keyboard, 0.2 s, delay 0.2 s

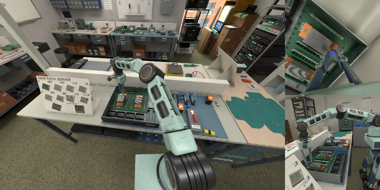R -184 615 627, 0 100 0, -70 0 72, 24. Base. Head -1 47. Camera 697, 0 73 68, 100 0 0

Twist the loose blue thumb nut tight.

> w1 e7 x11
